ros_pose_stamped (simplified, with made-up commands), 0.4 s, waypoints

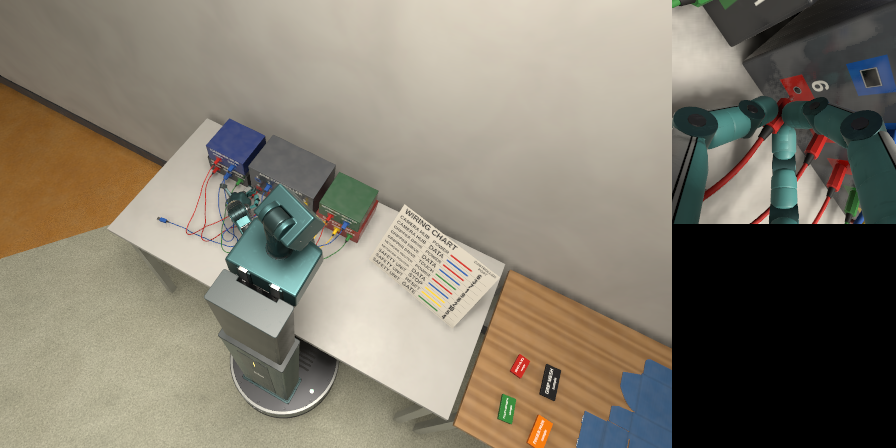R 405 381 861, 84 2 -55, 30 -86 42, 8, tips 0 -14 152, 7 4 150, -13 8 153. Base. Camera -345 -269 2449, 44 16 -88, 47 -88 8
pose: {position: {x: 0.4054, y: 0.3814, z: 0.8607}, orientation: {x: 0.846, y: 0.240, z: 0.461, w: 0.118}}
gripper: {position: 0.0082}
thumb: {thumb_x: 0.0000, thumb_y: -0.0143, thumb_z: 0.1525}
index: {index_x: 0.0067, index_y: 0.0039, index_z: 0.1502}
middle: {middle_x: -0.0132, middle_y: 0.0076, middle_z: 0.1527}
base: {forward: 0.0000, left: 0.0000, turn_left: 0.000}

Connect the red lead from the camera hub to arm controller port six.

pose: {position: {x: 0.4120, y: 0.3815, z: 0.8606}, orientation: {x: 0.846, y: 0.240, z: 0.461, w: 0.118}}
gripper: {position: 0.0000}
thumb: {thumb_x: 0.0000, thumb_y: -0.0102, thumb_z: 0.1506}
index: {index_x: 0.0063, index_y: 0.0039, index_z: 0.1497}
middle: {middle_x: -0.0073, middle_y: 0.0044, middle_z: 0.1498}
